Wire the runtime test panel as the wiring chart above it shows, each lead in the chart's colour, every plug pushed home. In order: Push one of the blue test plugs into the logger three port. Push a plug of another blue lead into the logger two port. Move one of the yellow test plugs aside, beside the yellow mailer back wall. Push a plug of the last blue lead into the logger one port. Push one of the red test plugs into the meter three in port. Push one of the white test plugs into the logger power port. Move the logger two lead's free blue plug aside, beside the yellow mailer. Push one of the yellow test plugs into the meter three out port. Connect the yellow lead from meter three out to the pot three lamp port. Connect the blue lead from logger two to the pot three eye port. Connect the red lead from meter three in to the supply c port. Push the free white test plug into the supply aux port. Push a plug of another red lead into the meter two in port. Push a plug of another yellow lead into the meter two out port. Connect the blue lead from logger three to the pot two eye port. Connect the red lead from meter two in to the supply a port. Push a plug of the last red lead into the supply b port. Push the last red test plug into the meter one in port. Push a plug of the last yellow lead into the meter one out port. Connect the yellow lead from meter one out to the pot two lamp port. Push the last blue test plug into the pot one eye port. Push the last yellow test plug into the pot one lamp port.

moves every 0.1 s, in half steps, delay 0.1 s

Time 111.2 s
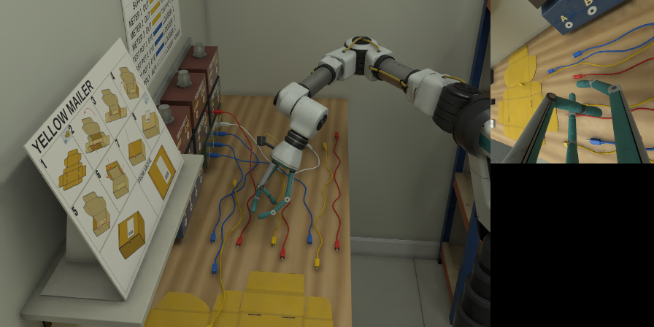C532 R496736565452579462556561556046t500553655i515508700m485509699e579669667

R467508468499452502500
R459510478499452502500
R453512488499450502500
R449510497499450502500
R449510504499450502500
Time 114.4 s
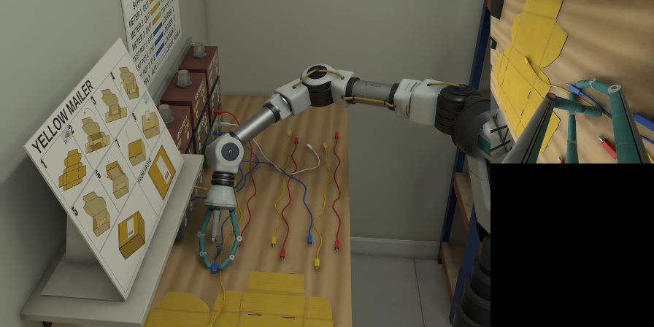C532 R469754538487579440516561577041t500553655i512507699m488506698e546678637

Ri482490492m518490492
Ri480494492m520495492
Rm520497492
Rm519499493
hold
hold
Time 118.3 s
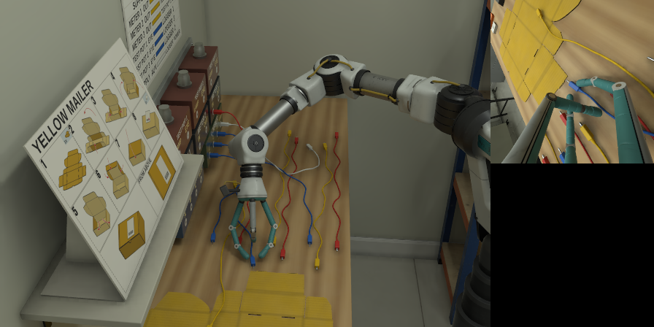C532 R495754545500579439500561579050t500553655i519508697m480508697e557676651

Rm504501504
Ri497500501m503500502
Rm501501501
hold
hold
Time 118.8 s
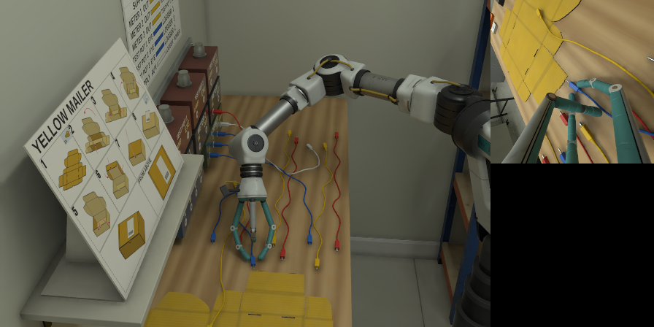C532 R495754545500579439500561579046t500553655i515509699m484509699e557676651

hold
R503484499
R502474501
R496482511500494500500
R494502521500488500500
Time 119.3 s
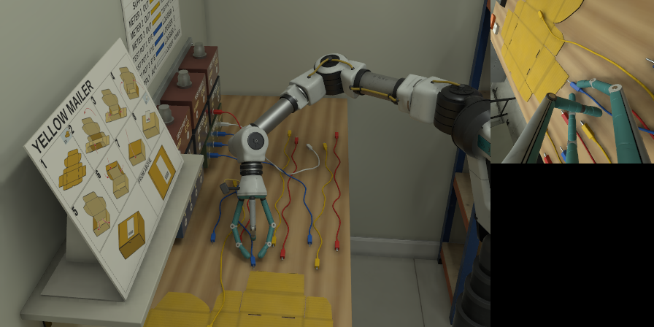C532 R495752546501579439498561579046t500553655i515509699m484509699e557675651

R492524520500488500500
R496530511
R501524503
R503514499
Ri501503501m501503501
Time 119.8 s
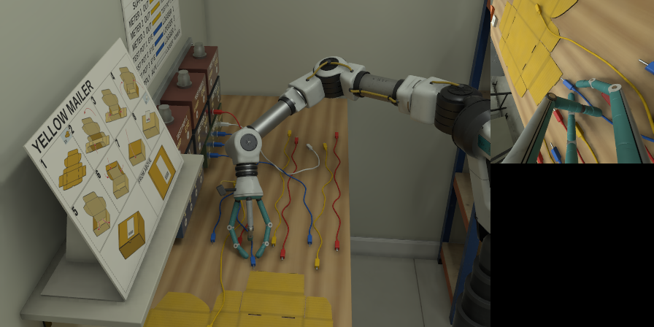C532 R494756548504579438495562579044t500553655i515506698m485506698e557678650

Ri501506502m500506502
Ri502510503m501510503
Ri502512504m501513504
Ri503514504m501516504
Ri503514503m500517502
Ri480493493m521494493
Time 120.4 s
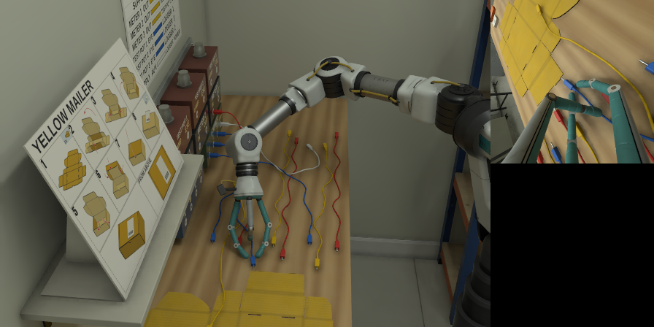C532 R494755548504578438495562578046t500553655i515509700m485509701e557678650

hold
Ri483493494m516494495
Ri493503499m506504499
hold
Rm505505500
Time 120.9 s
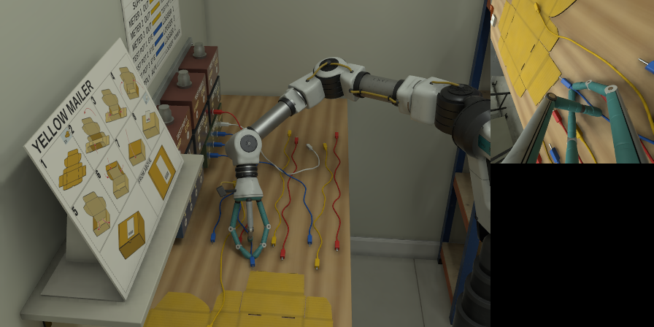C532 R494756548504579438495562579033t500553655i507504697m493504697e557678650

hold
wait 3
R504482500
R504456500
R507416503i492501498m507502499
R510384508i489496496m512496496e515458517
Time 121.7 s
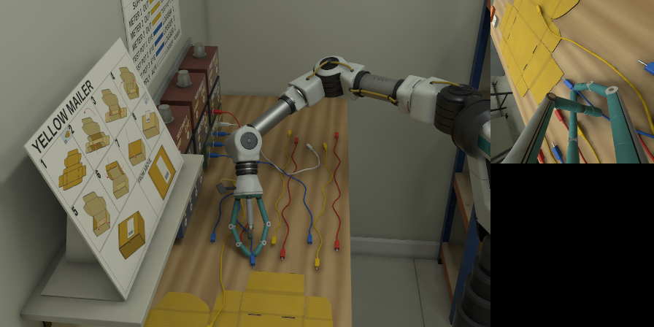C532 R494748548504579439495562579037t500553655i507507698m493508699e557676651

R516368519i487494494m514495494e522454521
R519362529i485494494m516494494e528456526
R525362535i484495494m516496494e532460528
R527364541500502500500m517497494
R533366541
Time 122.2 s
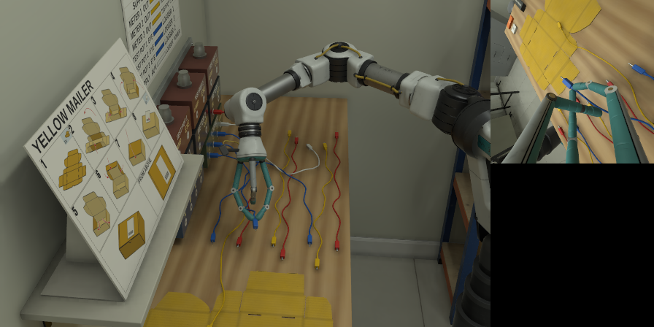C532 R497723554503579439495561579033t500553655i507504698m494505698e564666657

R542368542
R559378540
R578390537
R602420529501500498500
R614456517
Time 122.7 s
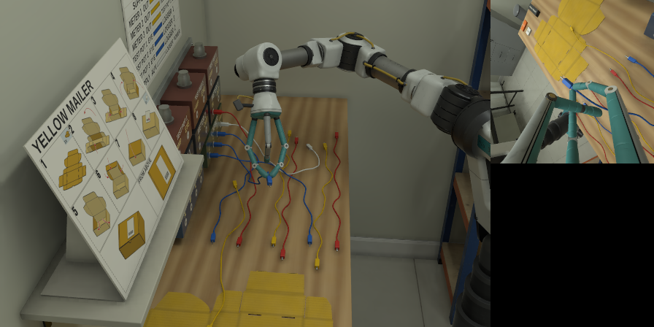C532 R510698563502579439496561579033t500553655i507504698m494505698e574663664

R597516493
R568570469
R532608450501500498500e506518507
R505622444e484514492
R481622445e470510484
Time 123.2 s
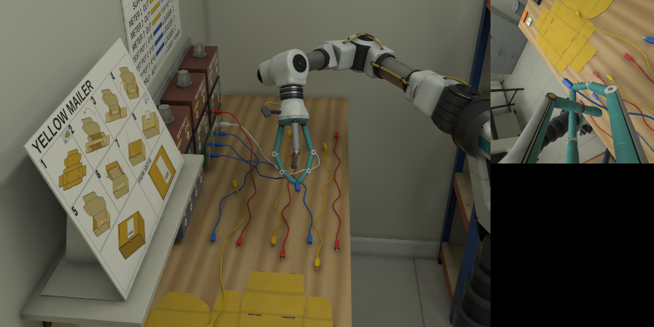C532 R523711558503579439497561579033t500553655i507504698m494505698e579667668

R457620451
R429610462
R410598471
R398588482499502502500
R397586488
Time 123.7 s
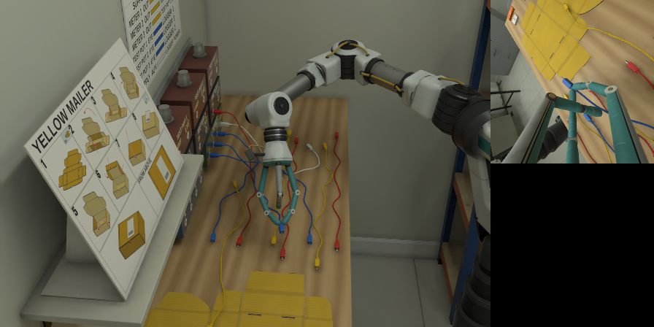C532 R506736550503579439497561579033t500553655i507504698m494505698e567670659

R415590493
R442592495e464528467
R469584497
R488570497
R498546499
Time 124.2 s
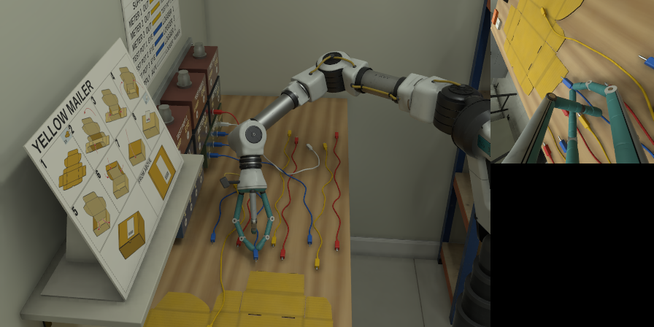C532 R495754549503579439497561579033t500553655i507504698m494505698e558675652

R503526499
hold
R503502499502502501500
hold
hold
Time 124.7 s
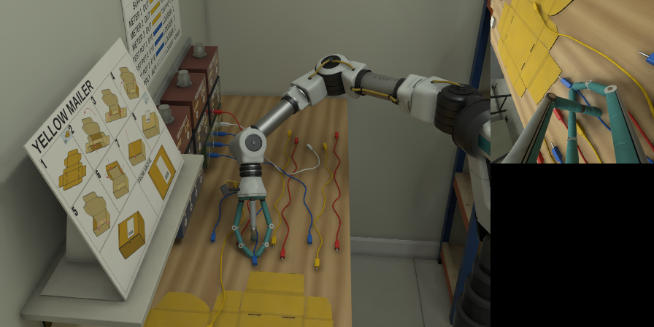C532 R495756549502579439497561579032t500553655i507503698m494503698e558676652

hold
Ri503501500m495503500
Ri504503500m491505500
R503500497500500500500i505504500m491506500
R504500500i505505501m490508501
Rm492508502
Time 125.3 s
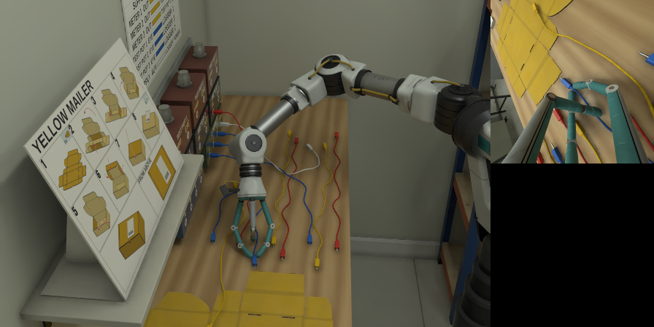C532 R495756549501579439497561579039t500553655i510504697m488505696e558676652

Ri503504502m494508504
R504502500i500503503m501505504
Ri498502503m508502503
Ri496500503m511501502
Ri494500501m512501501
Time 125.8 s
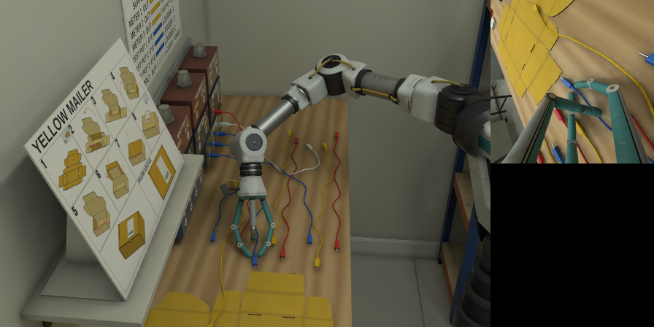C532 R495756549501579439497561579038t500553655i511504699m490505698e558676652

hold
Ri500501497m495502498
Ri503505498m492503498
Ri506508498
Ri504508498m491505499
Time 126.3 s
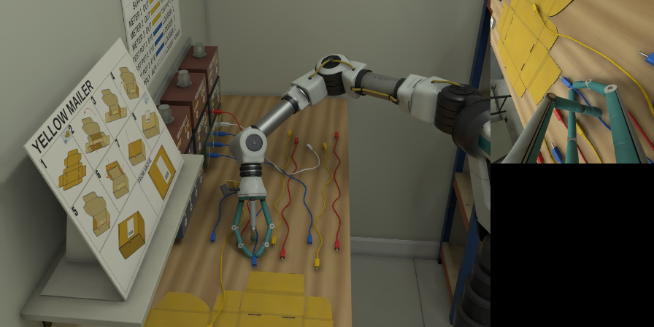C532 R495756549501579439497561579036t500553655i510503697m490504696e558677652

Ri503508499m492506500
R504488501i499506502m495506502
R504466501
R507450505500508500500
R508442512500520500500i498494501m507496501
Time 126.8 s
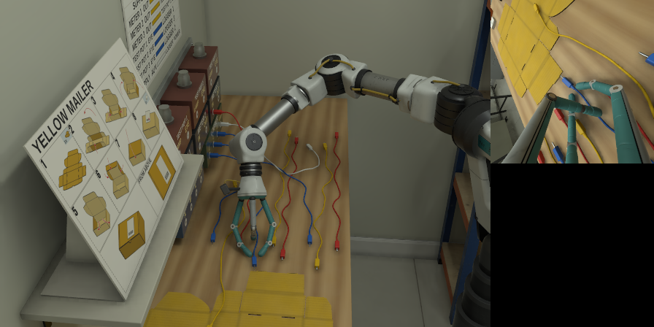C532 R495753549501579439498561579046t500553655i511511698m483510698e559675653

R514448520500532500500
R512462524500534500500i499495501m506496501
R509478514500524500500
R504490506
Ri500501501
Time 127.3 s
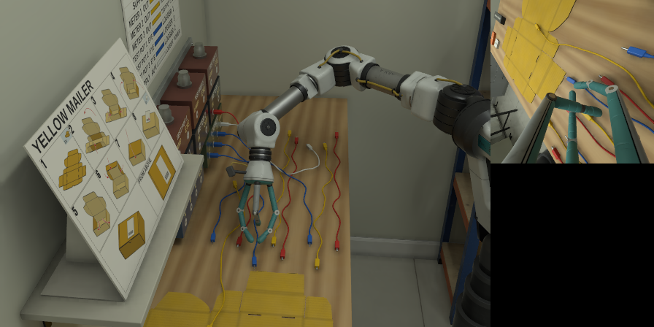C532 R496746553490579440512561578037t500553655i510505699m490506699e566672659

hold
hold
R503494503500506500500
R505490508500512500500
R510484519500524500500
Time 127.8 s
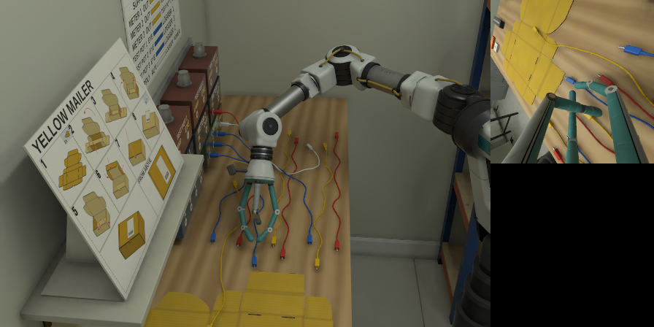C532 R496745554488579440515561578038t500553655i510506700m491506699e567672660

R513478527500536500500
R515478532500544500500
R515478534500548500500
R514480536500550500500
R512478535500550500500
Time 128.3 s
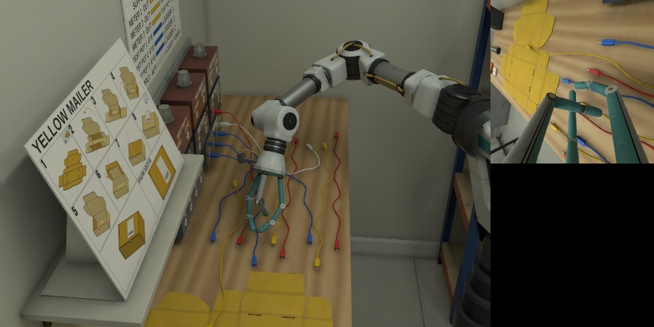C532 R497742561470579446538561569038t500553655i510506700m491506699e576671666

R513480533500550500500
R513480533500550500500
R513482533500550500500
R512484535500550500500
R512484535500550500500
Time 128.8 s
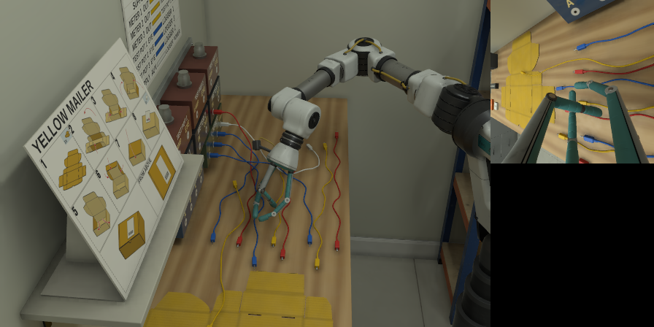C532 R498738569453579460560562551038t500553655i510506700m491506699e584670670

R512486535500550500500
R513488533500550500500
R510488534500550500500
R510488534503550499500
R510490534503550499500
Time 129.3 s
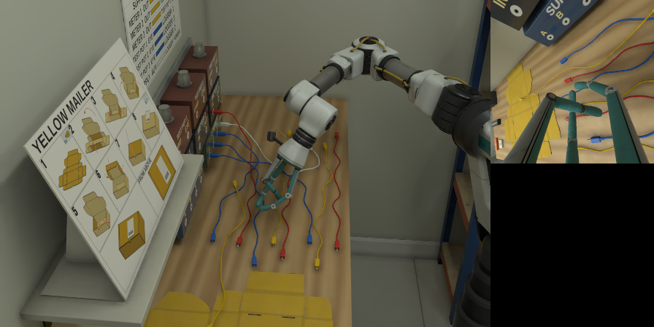C532 R499736578442578479574562526038t500553655i510506700m491506699e585670671

R510492534502550501500e481484493
R510494534500550500500
R510494534500550500500
R508494535500552500500
R508496533502550501500
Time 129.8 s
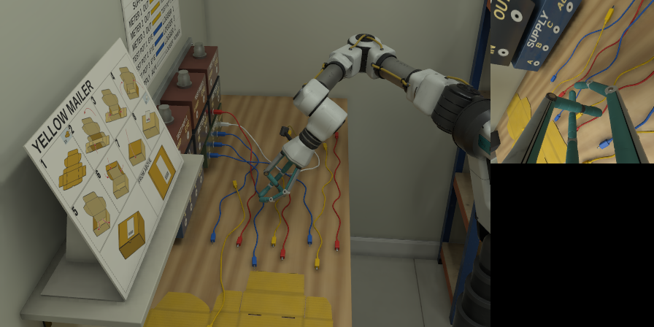C532 R501735588438579500579562498038t500553655i510506700m491506699e580667668

R508498533502550501500
R508498533503550499500
R506500534501550498500
R501502535500550500500
R499502536500550500500
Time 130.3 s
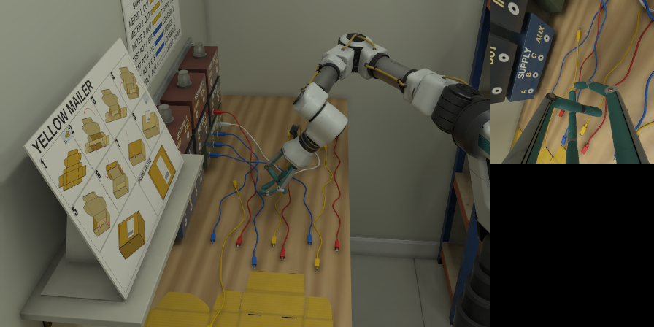C532 R502736598444579525572561468038t500553655i510506700m491506699e572665663

R494502536502552501500e462488470
R489502534502550501500
R481504531502550501500
R476506529500550500500
R472508523500550500500
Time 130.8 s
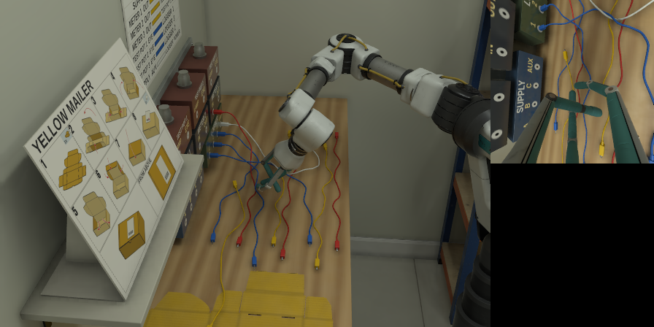C532 R500737606455579542557562446038t500553655i510506700m491506699e564663656

R467508519500550500500
R463508513500550500500
R458508509500550500500e451498449
R455508504502548501500
R455508504502548501500
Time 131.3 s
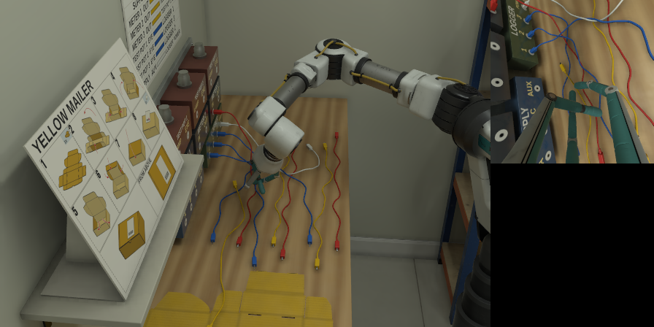C532 R491739610475579556532562428038t500553655i510506700m491506699e553662646

R456508502500548500500
R455506504499550502500
R454508503499546502500
R454508503501538503500
R463506503500526500500
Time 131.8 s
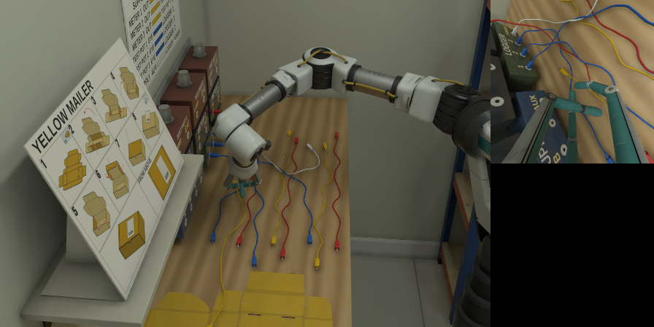C532 R483742611494579561509561422038t500553655i510506700m491506699e544665634

R476504501500516500500
R489500502
hold
hold
hold
